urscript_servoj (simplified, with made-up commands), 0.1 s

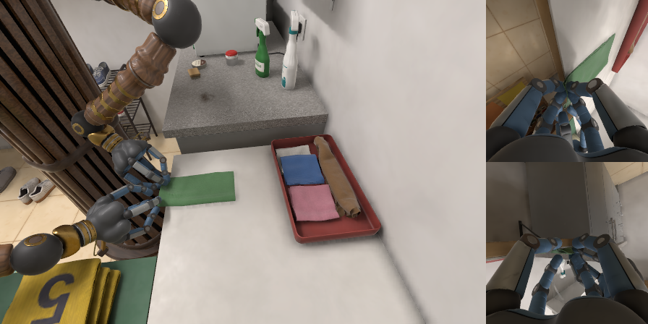R joints 96 74 -136 124 122 -28 -128, 403 -189 828, 20 85 -48, -52 51 69, 36, tips 0 -27 179, 28 0 179, 0 28 179, -27 0 179. L joints -21 87 -136 127 37 -102 37, 400 -109 834, 75 -5 -66, 41 82 40, 2, tips 0 11 177, 13 -3 177, 2 -11 175, -11 2 176. Torso joints 344. Base. Camera 834 -444 1419, -26 62 -74, 94 33 -5
right: servoj([1.6688, 1.2860, -2.3809, 2.1587, 2.1250, -0.4974, -2.2331])
right: rq_move(208)
right: set_thumb([0.000, -0.027, 0.179])
right: set_index([0.028, 0.000, 0.179])
right: set_middle([0.000, 0.028, 0.179])
right: set_ring([-0.027, 0.000, 0.179])
left: servoj([-0.3636, 1.5154, -2.3804, 2.2118, 0.6424, -1.7861, 0.6471])
left: rq_move(252)
left: set_thumb([0.000, 0.011, 0.177])
left: set_index([0.013, -0.003, 0.177])
left: set_middle([0.002, -0.011, 0.175])
left: set_ring([-0.011, 0.002, 0.176])
set_torso([0.344])
set_base([0.000, 0.000, 0.0000])

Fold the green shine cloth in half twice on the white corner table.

right: servoj([1.6449, 1.2844, -2.3678, 2.1482, 2.1281, -0.5187, -2.2242])
right: set_middle([0.000, 0.027, 0.178])
left: rq_move(255)
left: set_thumb([0.000, -0.005, 0.167])
left: set_index([-0.011, 0.000, 0.160])
left: set_middle([0.000, 0.012, 0.160])
left: set_ring([0.011, 0.000, 0.160])
set_base([0.000, 0.000, -0.0001])
